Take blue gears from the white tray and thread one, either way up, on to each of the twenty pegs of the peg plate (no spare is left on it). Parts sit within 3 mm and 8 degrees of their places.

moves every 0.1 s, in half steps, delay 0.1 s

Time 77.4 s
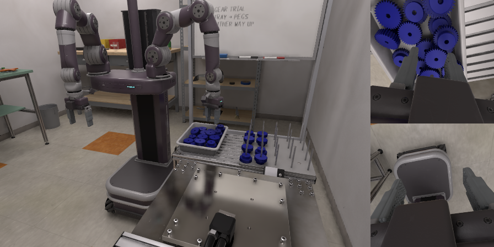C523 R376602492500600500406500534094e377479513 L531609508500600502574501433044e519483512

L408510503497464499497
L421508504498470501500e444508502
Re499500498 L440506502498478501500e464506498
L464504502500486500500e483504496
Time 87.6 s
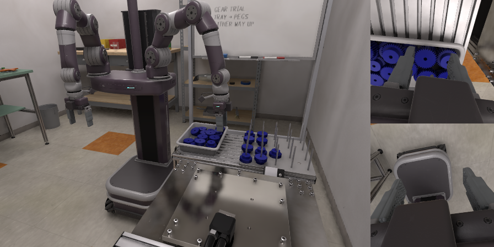C523 R376602492500600500406500534094e377479514 L540607483506600497458500409054e515485500

L396512536503500507500
L395512534
Re499500498 L397512534502500506500e454502500
L401512534502500506503
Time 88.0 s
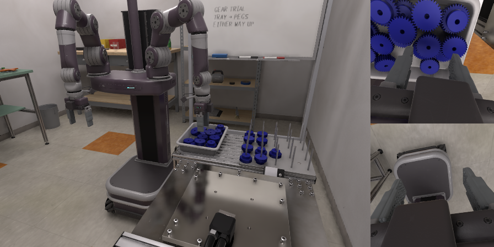C523 R376602492500600500406500534094e377479514 L519609489502600498458500409059e508483499

L417510529
L440506522503500503500
L468504512
L489500505501500502500
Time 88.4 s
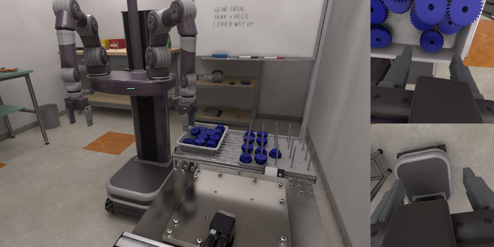C523 R376602492500600500406500534094e377479514 L504611495500600500458500409062e500484498

hold
hold
L503526501500500500497
L503552501500500500497
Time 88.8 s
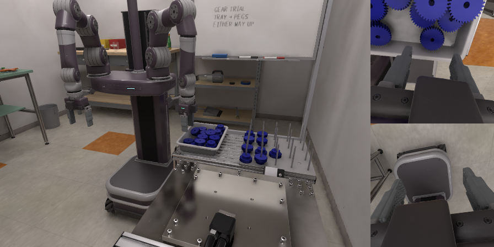C523 R376602492500600500406500534094e377479514 L503611495500600500458500409062e500484498

L503568501
L503568501
L499556503
L497540503
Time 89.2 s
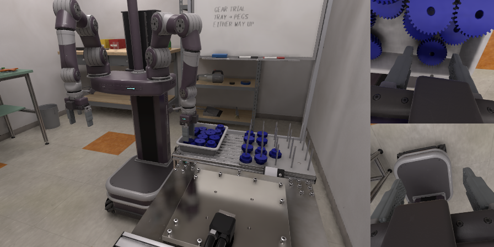C523 R376602492500600500406500534094e377479514 L504626495499600501459500409059e506497492

L498520501
hold
hold
L499498503500500500483
